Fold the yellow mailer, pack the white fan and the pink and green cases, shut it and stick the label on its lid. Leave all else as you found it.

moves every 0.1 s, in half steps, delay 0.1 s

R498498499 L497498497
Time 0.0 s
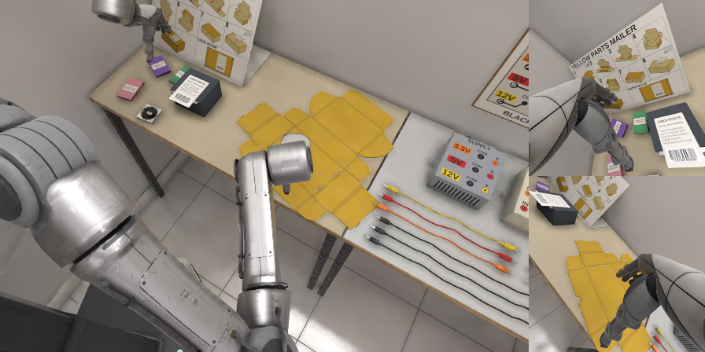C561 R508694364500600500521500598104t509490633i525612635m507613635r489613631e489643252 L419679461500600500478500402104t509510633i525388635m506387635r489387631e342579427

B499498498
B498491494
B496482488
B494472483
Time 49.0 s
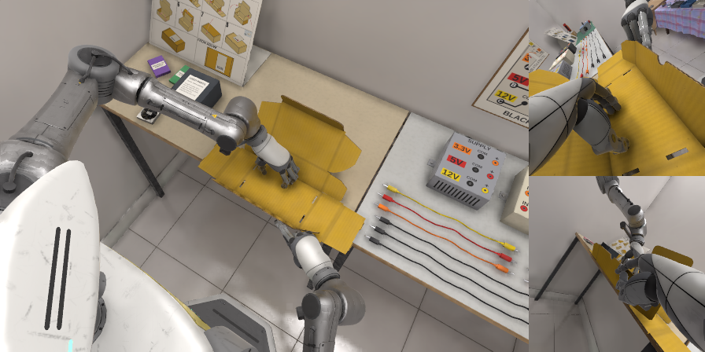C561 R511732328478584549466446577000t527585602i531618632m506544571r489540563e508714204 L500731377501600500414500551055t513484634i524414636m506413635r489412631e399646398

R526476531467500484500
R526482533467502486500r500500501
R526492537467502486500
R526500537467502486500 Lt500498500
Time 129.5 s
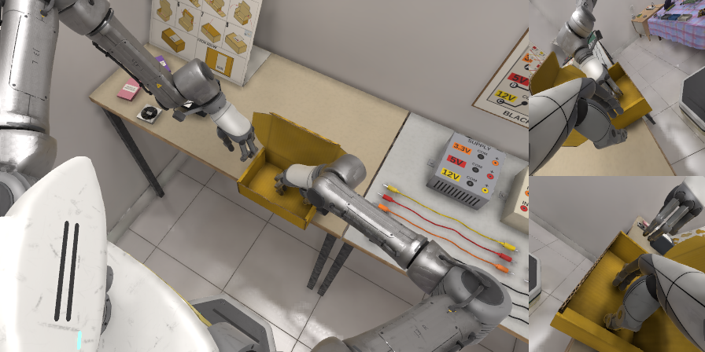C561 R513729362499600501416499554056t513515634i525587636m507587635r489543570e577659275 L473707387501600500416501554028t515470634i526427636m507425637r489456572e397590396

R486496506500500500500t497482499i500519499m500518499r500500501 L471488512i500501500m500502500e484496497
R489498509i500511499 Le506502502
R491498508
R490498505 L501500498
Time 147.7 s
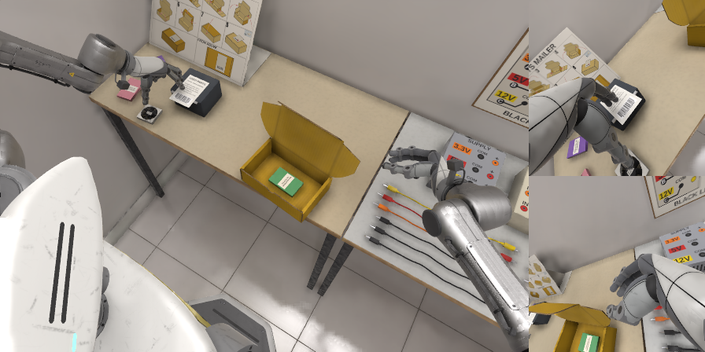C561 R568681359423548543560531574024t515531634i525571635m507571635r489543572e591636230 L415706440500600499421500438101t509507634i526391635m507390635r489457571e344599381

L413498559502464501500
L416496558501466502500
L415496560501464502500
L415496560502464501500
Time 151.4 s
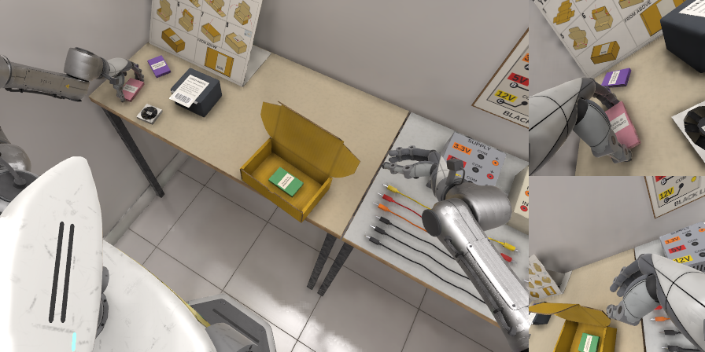C561 R568681360423548543560531574024t515531634i525571635m507571635r489543572e591636230 L380731467500600500463500407083t510499634i526400636m507400635r489457567e341625382

Lt500482500r500499497
Lt500482500r500499497
Lt500482500r500499497
Lt500482501r500499498
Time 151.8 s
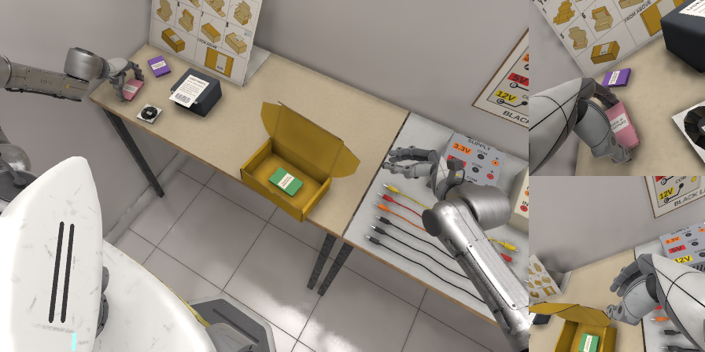C561 R568681360423548543560531574024t515531634i525571635m507571635r489543572e591636230 L380731467500600500463500407083t510499634i526400636m507400635r489456563e341625382

L502498494t500482501
L504498495t500482501r500498499
Lt500482500
Lt500482500
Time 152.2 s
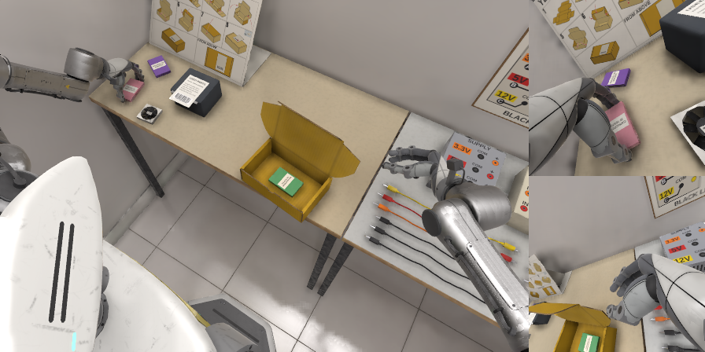C561 R568681360423548543560531574024t515531634i525571635m507571635r489543572e591636230 L381731467500600500463500407083t510499634i526400636m507400635r489455561e341625382

Lt500482500
L499490498t500482500
L501454498500502500500t500482500
L502412499t500482500
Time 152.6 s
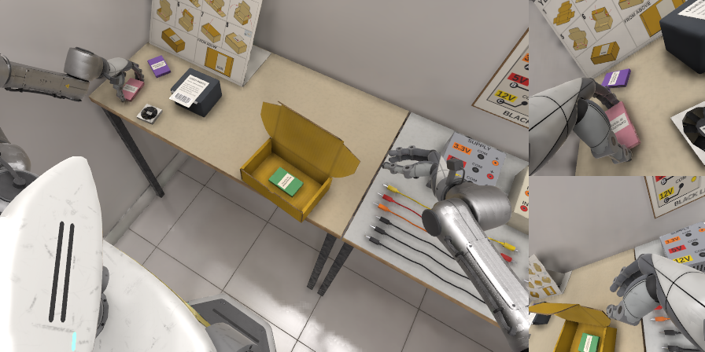C561 R568682360423548543560531574024t515531634i525571635m507571635r489543572e591636230 L381730467500600500463500407083t510499634i526400636m507400635r489453560e341625382

L504390493500502500500t500482501
L513394485500504500500t500482501
L537422467500516500500t500482501
L563456450498528499500t500482500
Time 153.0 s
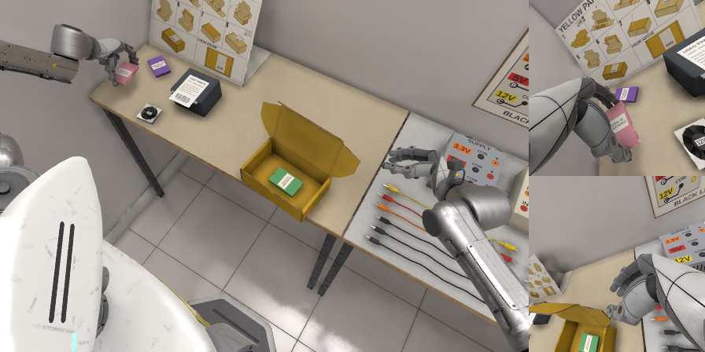C561 R568681359423548543560531574024t515531634i525571635m507571635r489543572e591636230 L383709465500600501460501409083t510499634i526400636m507400635r489453560e341607380

L579482438498534501500t500482500
L584492436498536501500t500482500
L587496434498536499500t500482500
L587498432499536498500t500482500
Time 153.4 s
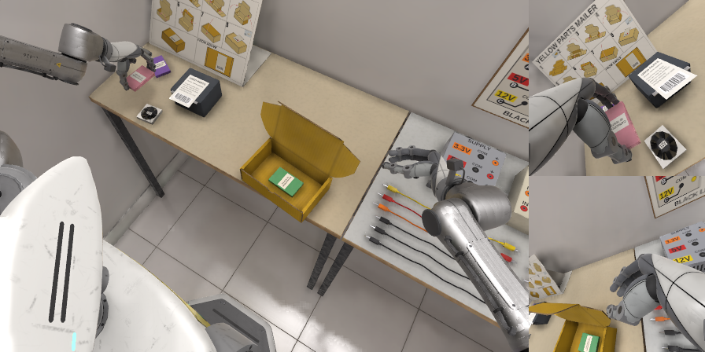C561 R568682360423548543560531574024t515531634i525571635m507571635r489543572e591636230 L399705453499600500439500421083t510499634i526400636m507400635r489453560e342600379

L587498432500538500500t500482500
L587498434500538500500t499482501i500509500
L587498434498536499500t499482501
L587498434498536499500t499482501
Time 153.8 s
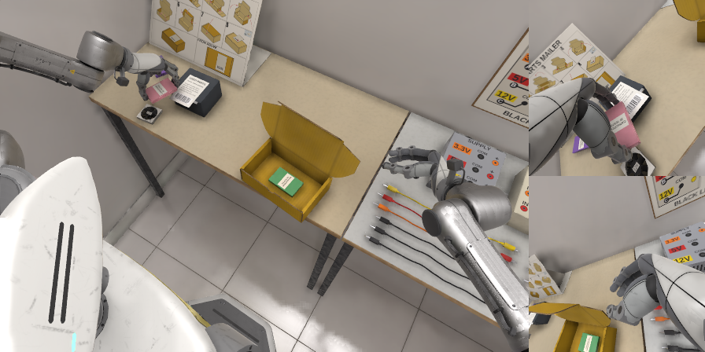C561 R568681360423548543560531574024t515531634i525571635m507571635r489543572e591636230 L418705439499600501420500440083t510500634i526401636m507400635r489453560e345599381

L587498434498536499500t500482501
L587496434499538498500t500482501
L585496434501538498500t500482501
L584496436500536500500t500482500
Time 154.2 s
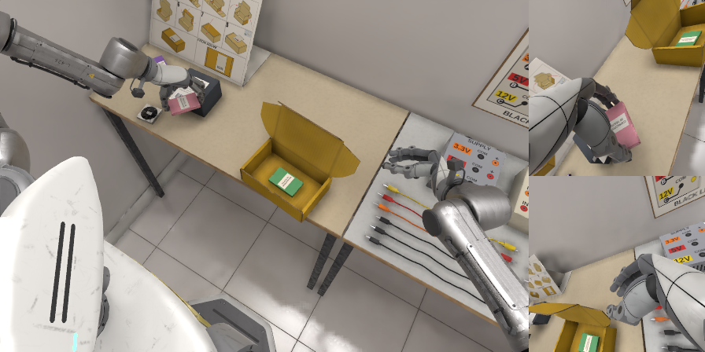C561 R568682360423548543560531574024t515531634i525571635m507571635r489543572e591636230 L437705426500600500407500464083t510499634i526401635m507400635r489453560e353598386

L584498436498536499500t500482500
L584498436498536499500t500482500
L585498434500536500500t500482501
L587496434501536498500t500482501e580504526
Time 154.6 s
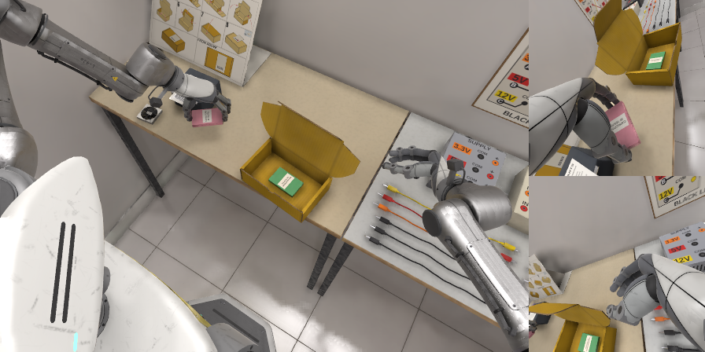C561 R568682360423548543560531574024t515531634i525571635m507571635r489543572e591636230 L455705412499600500400499490083t510499634i526401635m507400635r489453560e366596392

L587496434499536498500t500482501e579508524
L582498435498536499500t500482501e588506520
L582498435500536500500t500482500
L584496436500536500500t500482500
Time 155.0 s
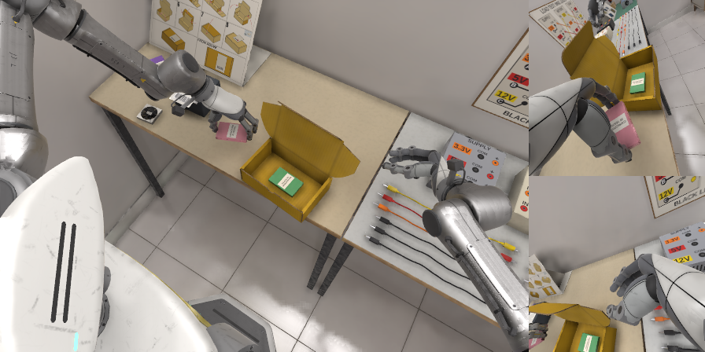C561 R568682360423548543560531574024t515531634i525571635m507571635r489543572e591636230 L473705398499600500401499517083t510499634i526401635m507400635r489453560e383596397

L584496436498536499500t500482500
L584496436499536498500t500482501
L584496436501536498500t500482501
L582500437501536498500t500482501
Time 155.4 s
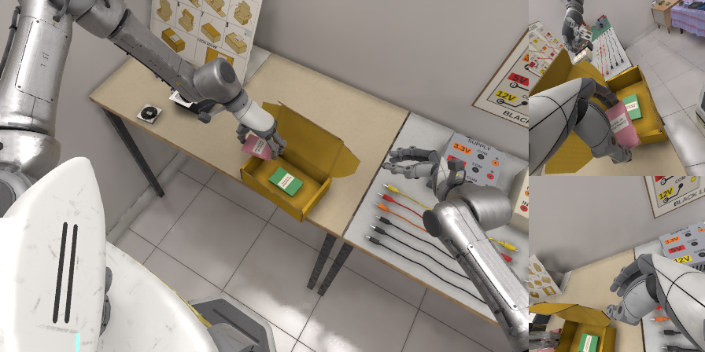C561 R568682359423548543560531574024t515531634i525571635m507571635r489543572e591636230 L492705385500600500410500543083t510500634i526401635m507400635r489453560e403596398

L576516443500532500500t500482501
L565538451500528500500t500482501
L539568468499516498500t500482500
L513586485499506498500t500482500
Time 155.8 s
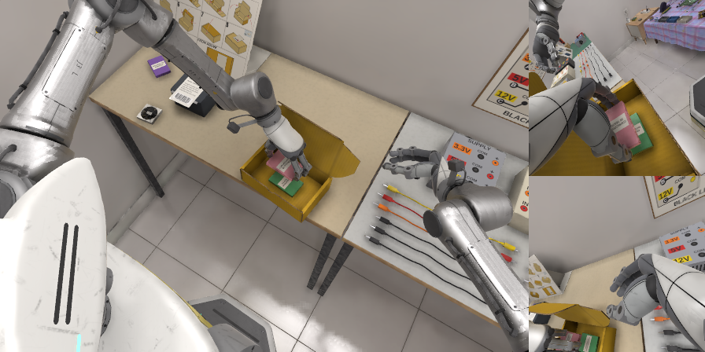C561 R569682359423548543560531574024t515531634i525571635m507571635r489543572e591636230 L508711373499600500422499562083t510499634i526401635m507400635r489453560e424600396

L499570498t500482500
L496542501501500498500t500482501i499509501
L496528499t500482501
L498526499t500482501
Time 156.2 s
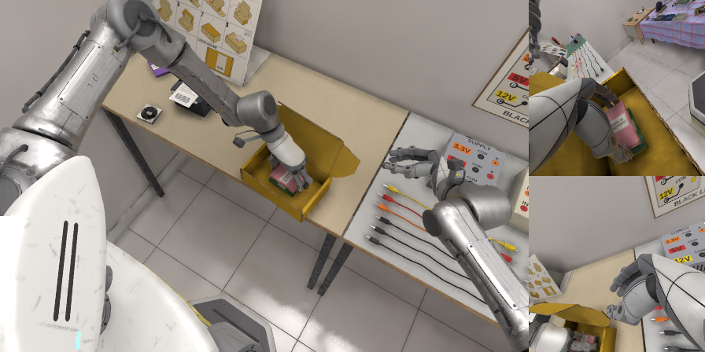C561 R568682360423548543560531574024t515531634i525571635m507571635r489543572e591636230 L508724373500600500423500563083t510500634i526401635m507400635r489453560e428614396

L498516499t500482500
Lt500482500
Lt500482500
Lt500482500
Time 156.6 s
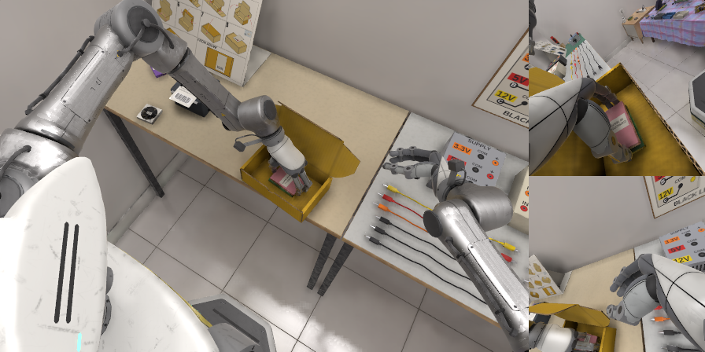C561 R568682359423548543560531574024t515531634i525571635m507571635r489543572e591636230 L509727373500600500422500563083t510499634i526401636m507400635r489453560e428617396

Lt500482500
Lt500482500
L496498501t500482501
L495498503t500482501
Lt500482501
Lt500482500
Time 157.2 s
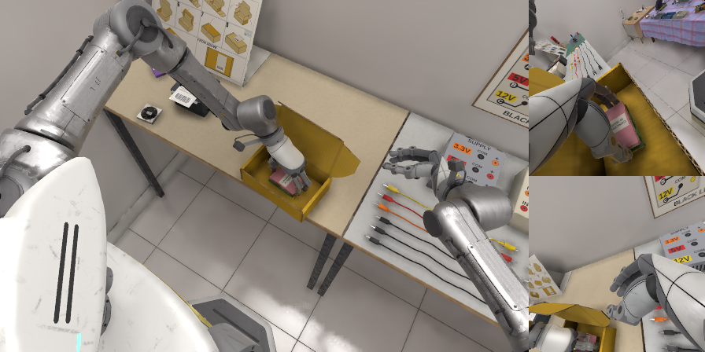C561 R568682359423548543560531574024t515531634i525571635m507571635r489543572e591636230 L508727373500600500422500563083t510500634i526401636m507400635r489453560e428617397

Lt500482500
Lt500482500
Lt500491501i500505500m500504500
Lt500500501i500501500m500501500
Lt500501500i500499500m500499500
hold
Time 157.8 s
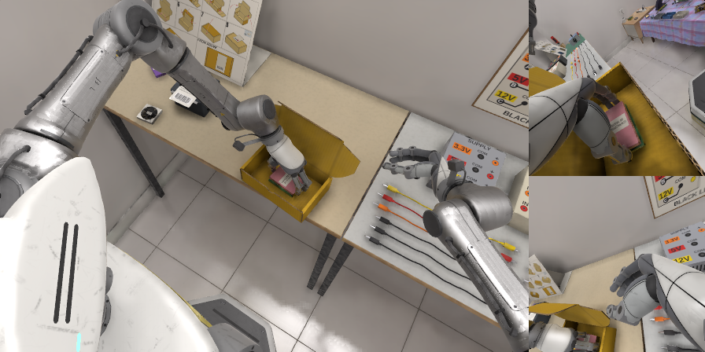C561 R568682359423548543560531574024t515531634i525571635m507571635r489543572e591636230 L508727373500600500422500563084t510501634i526401635m507400635r489453560e428617397

Lt500499500i500498500m500498500
Lt500501500
Lt499505500i500495500m500495500
Li500495500m500495500r500502505
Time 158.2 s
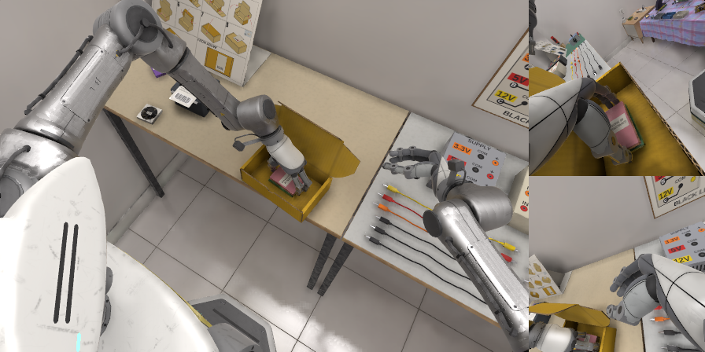C561 R568682359423548543560531574024t515531634i525571635m507571635r489543572e591636230 L508727373500600500422500563087t510502634i526398636m507398635r489453560e428617397

Lt500502500r500503507
Lr500503507
L496476499i499499500r500501506
L496438499
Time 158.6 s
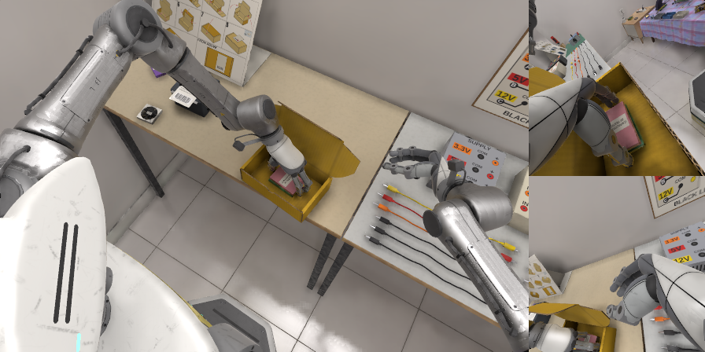C561 R568682359423548543560531574024t515531634i525571635m507571635r489543572e591636230 L508727373500600500422500563096t509506634i526393635m507393635r489456567e428617397

L498408499
L499400498r500500501
L476422510t501497500i500503500m499503500
L440460534499496502500t501495500i500505500m499505500
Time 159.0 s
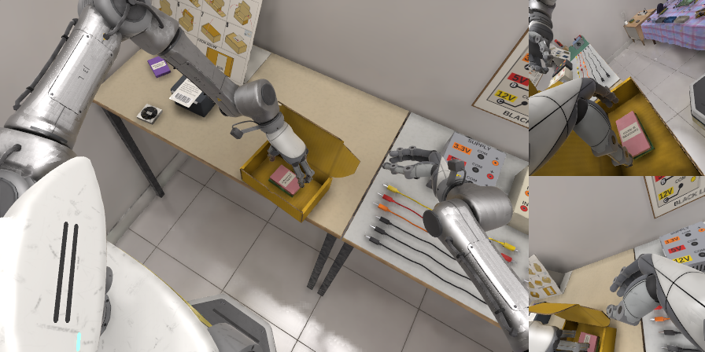C561 R568682359423547543560531574024t515531634i525571635m507571635r489543572e591636230 L508711373500600500422500563096t509505634i525392635m507393635r489457571e426603396

L411490553499494502500
L402500556498494499500t501495500i500504500m500505500
L402500554498494499500t501495500i500505500m500505500
L404500555499494502500t500495500i500502500m500502500
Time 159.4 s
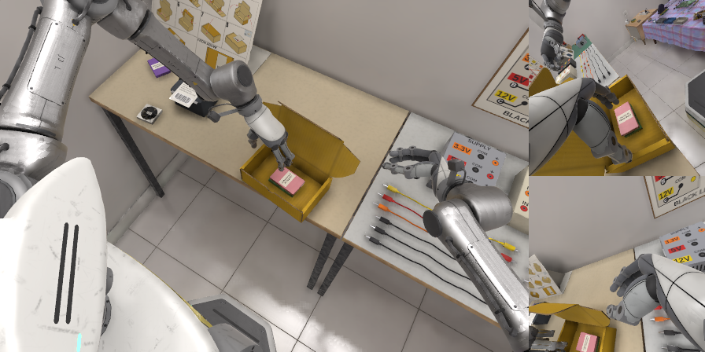C561 R568682360423548543560531574024t515531634i525571635m507571635r489543572e591636230 L493706382500600500420500560085t510500634i525398636m506398635r489457571e410597398

L407498553499496502500t500499500m500501500
L409498554500496500500i500501500m500501500e415512499
L407500553500494500500e407526497
L404500555499494502500e406530493
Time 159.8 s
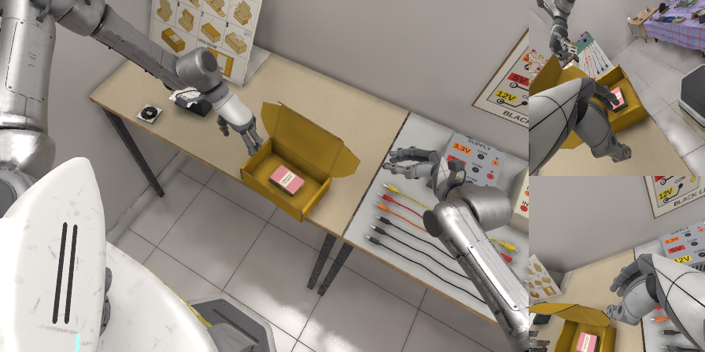C561 R568682359423547543560531574024t515531634i525571635m507571635r489543572e591636230 L473706394501600500418501557079t511496634i525401636m506401635r489457571e391598398

L404500555499494502500e414532489
L406500555499494502500e425524486
L407498553499494502500
L407498553500494500500e441518482
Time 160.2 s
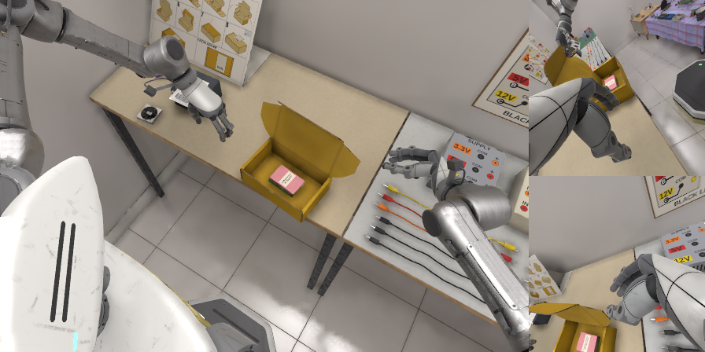C561 R568681359423548543560531574024t515531634i525571635m507571635r489543572e591636230 L453706406501600500415501553078t511497634i525402635m506402635r489457571e371603395

L407498553502494501500e447518482
L406498555501494502500
L409498554499494502500
L407498553500494500500
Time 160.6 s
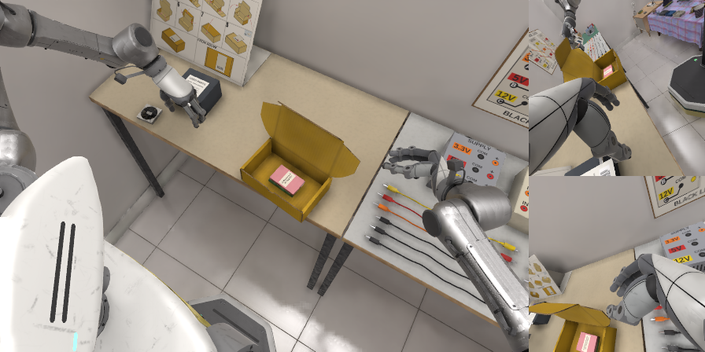C561 R568681359423548543560531574024t515531634i525571635m507571635r489543572e591636230 L433706417500600500413500550078t511497634i525402635m506402635r489457571e358605390

L409498554500494500500
L407498551499494502500
L409500552501494502500
L409498554502494501500
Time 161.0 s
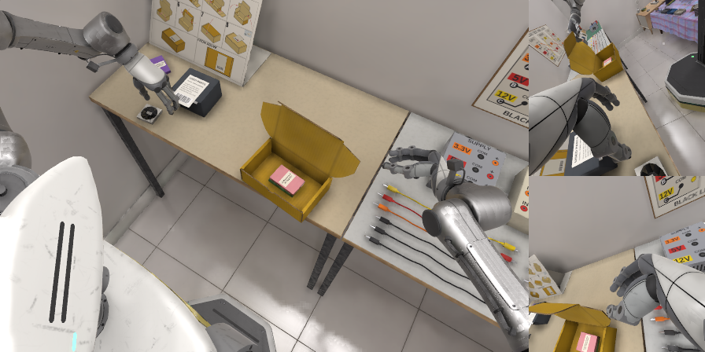C561 R568681360423548543560531574024t515531634i525571635m507571635r489543572e591636230 L413705429501600499411501546078t511497634i525402635m506402635r489457571e351607387

L429498541
L465498519
L493498502
L501498496
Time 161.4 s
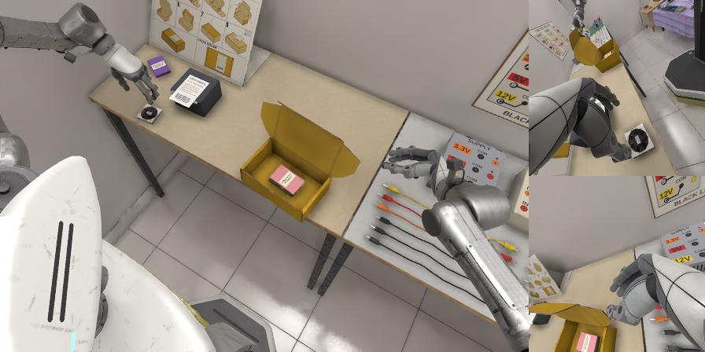C561 R568681360423548543560531574024t515531634i525571635m507571635r489543572e591636230 L399705438501600500410501543078t511497634i525402635m506402635r489457571e348610386

hold
hold
hold
L501498496
hold
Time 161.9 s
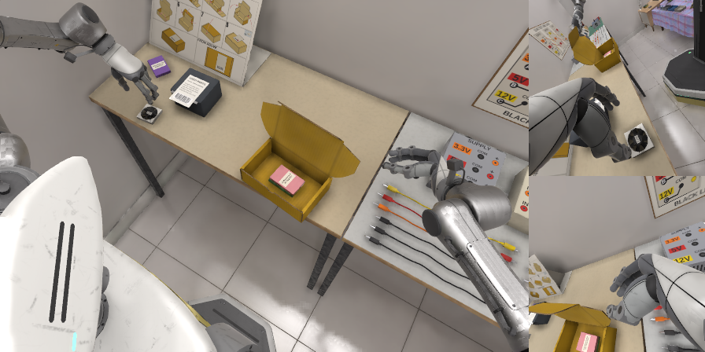C561 R568681360423548543560531574024t515531634i525571635m507571635r489543572e591636230 L399706438500600500410500543078t511497634i525402635m506402635r489457571e348610386

L501498496
hold
hold
L498534499e519520514
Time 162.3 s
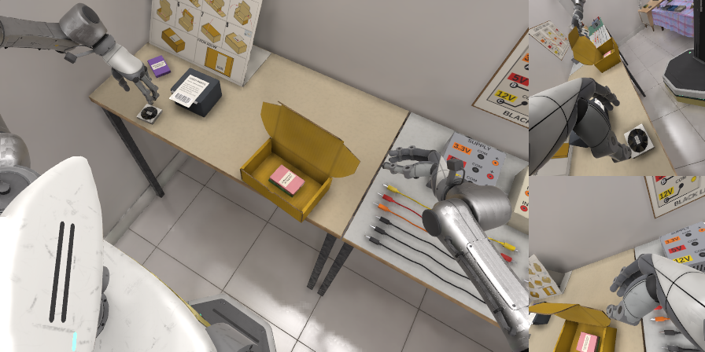C561 R568681360423548543560531574024t515531634i525571635m507571635r489543572e591636230 L399706438500600500410500543078t511497634i525402635m506402635r489457571e348610386

L497568503e529540521
L497586503500502500500
L497582503
L498564501502502501500
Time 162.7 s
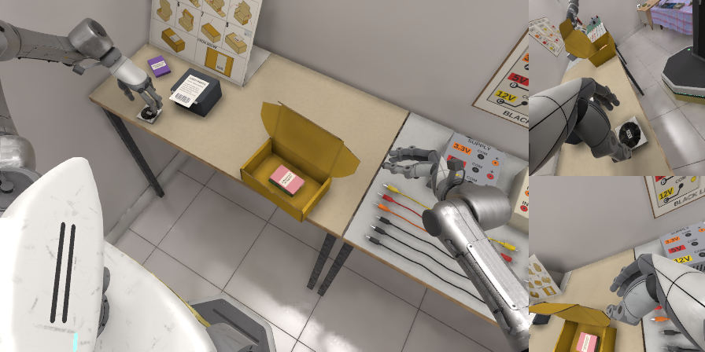C561 R568682360423548543560531574024t515531634i525571635m507571635r489543572e591636230 L399720438501600499410501544078t511497634i525402635m506402635r489457571e353616389

L499542498
L499532498
L499530496
L501518498
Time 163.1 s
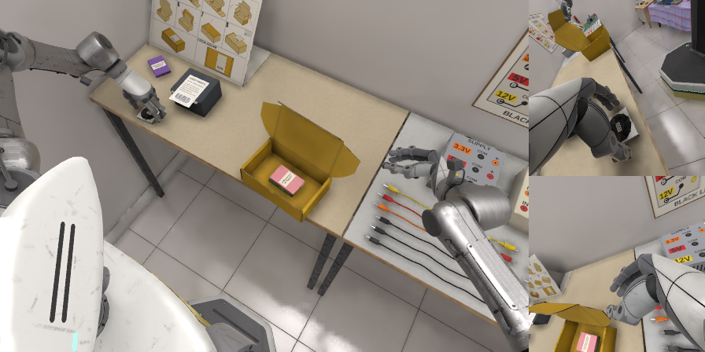C561 R568681359423548543560531574024t515531634i525571635m507571635r489543572e591636230 L398730439500600500411500545078t511497634i525402635m506402635r489457571e356625391

hold
hold
Lt500498500i500501500m500502500
Lt501495500i500505500m500505500
hold
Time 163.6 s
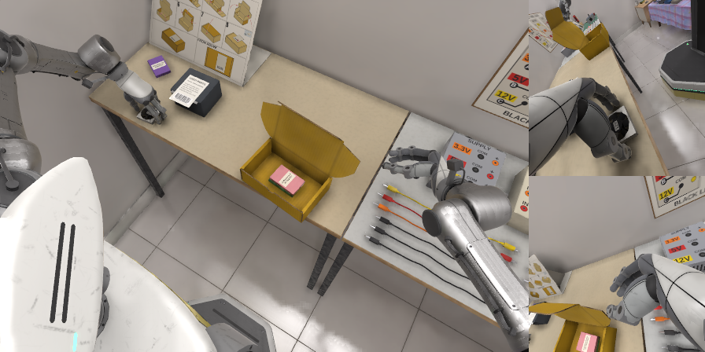C561 R568681360423548543560531574024t515531634i525571635m507571635r489543572e591636230 L398731439500600500411500545077t511496634i525402635m507403635r489457571e356627391

Lt501495500i500505500m500505500
Lt501495500i500505500m500505500
Lt501495500i500505500m500505500
Lt501495500i500505500m500505500
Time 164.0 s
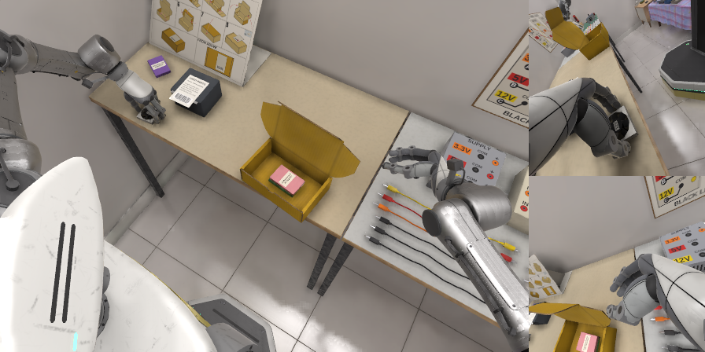C561 R568681360423548543560531574024t515531634i525571635m507571635r489543572e591636230 L398731439500600500411500545064t512489634i525409635m507409635r489457571e356627391

Lt501496500i500505500m500505500
Lt501496500i500505500m500505500
Lt500501500i501500500m500505500
Lt500494500i500502500m500502500
Lt501486499i500505499m500504499r500500497
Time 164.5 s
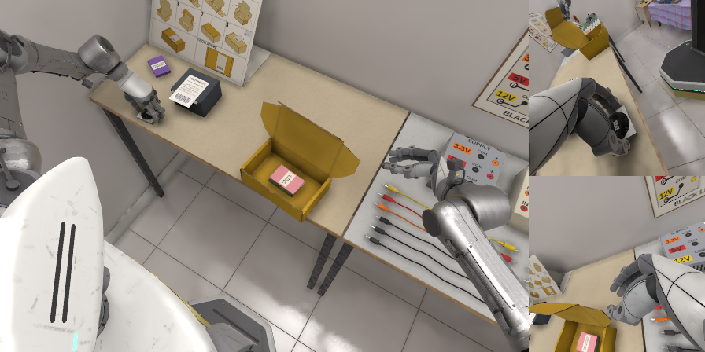C561 R568681360423548543560531574024t515531634i525571635m507571635r489543572e591636230 L398731439500600500411500545058t512488634i526413636m507414635r489457571e356627391

Lt501480498i499508499m500506498
Lt501482498i499508499m500507498r500500497
Lt501482497i499510499m500509498r500500497
Lt501482497r500500497
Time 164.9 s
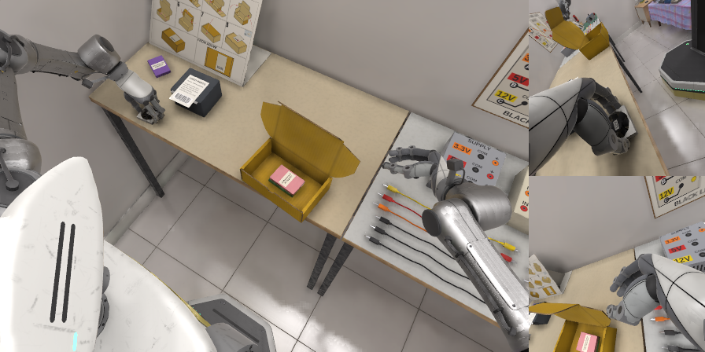C561 R568681360423548543560531574024t515531634i525571635m507571635r489543572e591636230 L398731439500600500411500545055t513485634i526414635m507413635r489457568e356627391

Lt501482497r500500497
L499492498t501482498r500499497
L499454498t501482498r500499497
L501412496t501482498r500499497
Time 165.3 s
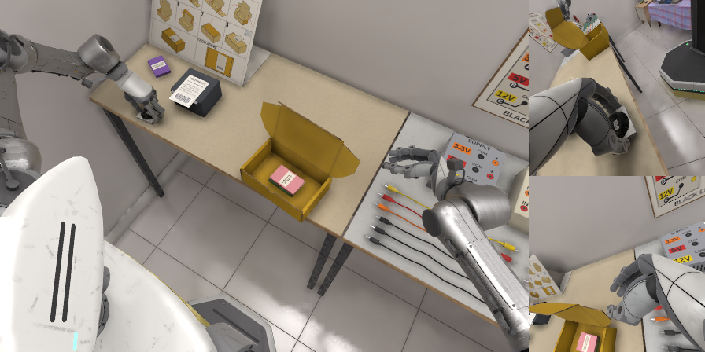C561 R568682360423548543560531574024t515531634i525571635m507571635r489543572e591636230 L398730439500600500411500545055t513485634i526414635m507414635r489456564e356626391

L506390493t501482497
L514396488t501482497r500499498
L542424473498502499500t501482497e498446493
L569454458498504499500t501482498r500498499
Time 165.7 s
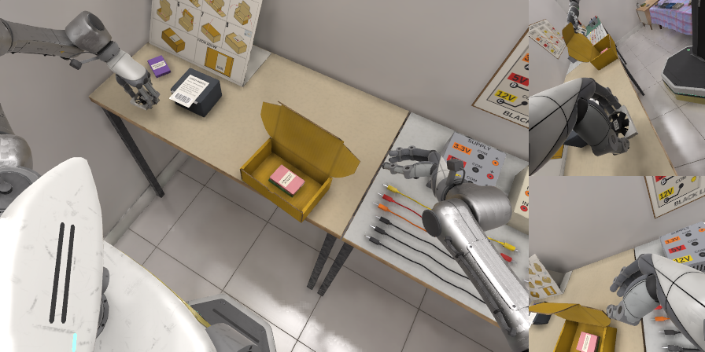C561 R568681359423548543560531574024t515531634i525571635m507571635r489543572e591636230 L401710437500600501410500545055t513485634i526414635m507414635r489455561e350613387

L586478449498506499500t501482498
L592490444500506500500t501482498
L593494442500506500500t501482497
L591496440498506499500t501482497
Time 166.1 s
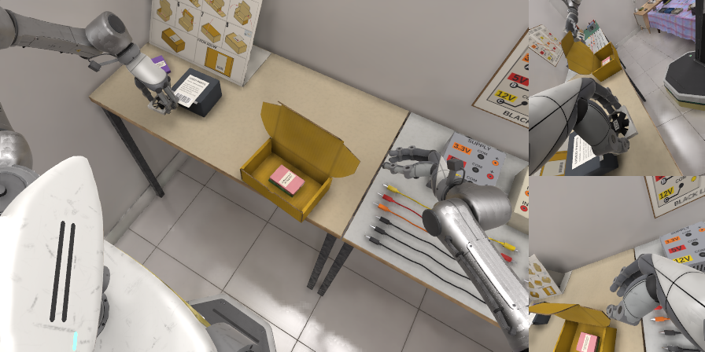C561 R568682360423548543560531574024t515531634i525571635m507571635r489543572e591636230 L419706427499600501412499548055t513485634i526414635m507414635r489453560e353607388

L591496442499506498500t501482497
L591496442501504498500t501482497
L593496442500504500500t501482498e554494523
L593496442500506500500t501482498e560498524
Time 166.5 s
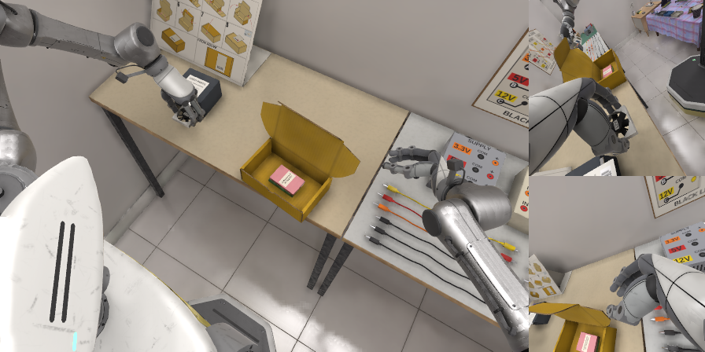C561 R568681360423548543560531574024t515531634i525571635m507571635r489543572e591636230 L439705415500600500414499551055t513485634i526414635m507414635r489453560e359606391

L591496442501506498500t501482498e562502523
L590498444499506498500t501482497e563502521
L590496444499506498500t501482497e573500520
L590496444501506498500t501482497e574504518
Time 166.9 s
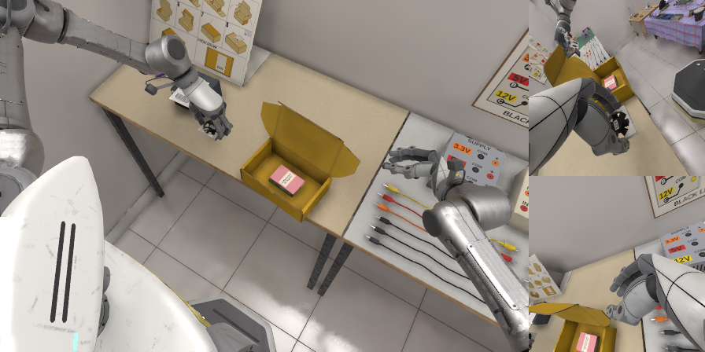C561 R568682359423548543560531574024t515531634i525571635m507571635r489543572e591636230 L458705403499600500417500555055t513485634i526414635m507414635r489453560e372604396

L589496441t500482497e577504515
L588496443500504500500t500482498
L590496444500506500500t500482498
L590496444501506498500t500482498
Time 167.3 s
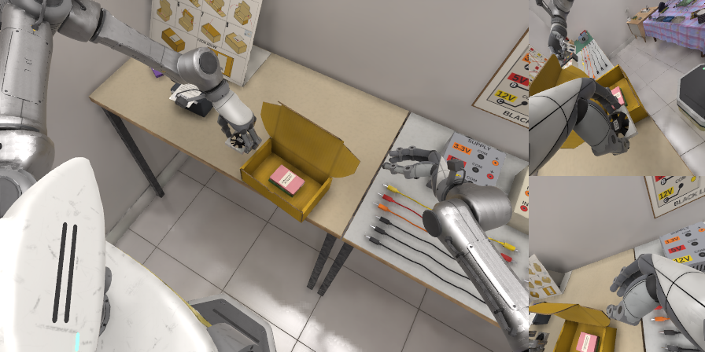C561 R568682359423548543560531574024t515531634i525571635m507571635r489543572e591636230 L478705391499600500419499558055t513485634i526414635m507414635r489453560e389604399

L590498444501506498500t500482497
L588498445501506498500t500482497
L588504445501504498500t500482497
L581518447499504498500t500482497
